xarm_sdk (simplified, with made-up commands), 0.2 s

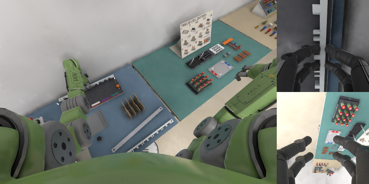R 396 -520 383, 35 -36 -86, 71 71 0, 40, tips 18 -28 147, 18 28 147, -18 28 147, -18 -28 147. L 560 412 47, 2 2 -100, 86 51 3, 4, tips 18 9 145, 18 -11 146, -18 -11 146, -18 9 145. Base. Head 0 62. Camera 99 1 820, 47 0 -88, 0 -100 0
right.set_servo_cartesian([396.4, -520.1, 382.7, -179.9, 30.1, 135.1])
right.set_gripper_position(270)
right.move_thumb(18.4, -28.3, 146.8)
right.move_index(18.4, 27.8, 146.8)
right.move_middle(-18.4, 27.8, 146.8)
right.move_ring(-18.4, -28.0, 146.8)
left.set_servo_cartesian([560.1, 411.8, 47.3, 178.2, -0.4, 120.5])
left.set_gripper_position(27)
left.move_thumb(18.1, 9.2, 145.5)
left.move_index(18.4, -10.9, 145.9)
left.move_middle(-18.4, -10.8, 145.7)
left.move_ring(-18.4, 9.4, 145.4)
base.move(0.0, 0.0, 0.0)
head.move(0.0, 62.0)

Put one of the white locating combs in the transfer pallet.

right.set_servo_cartesian([395.5, -520.4, 382.9, -179.9, 30.1, 135.1])
right.set_gripper_position(273)
right.move_index(18.4, 28.1, 146.9)
right.move_middle(-18.4, 28.1, 146.9)
right.move_ring(-18.4, -28.1, 146.9)
left.set_servo_cartesian([559.2, 411.0, 42.4, 178.2, -0.4, 120.5])
left.set_gripper_position(0)
left.move_thumb(18.1, -16.8, 129.0)
left.move_index(18.4, 29.0, 117.8)
left.move_middle(-18.4, 29.0, 117.9)
left.move_ring(-18.4, -27.9, 119.1)
base.move(0.1, 0.0, 0.0)
head.move(0.2, 61.9)
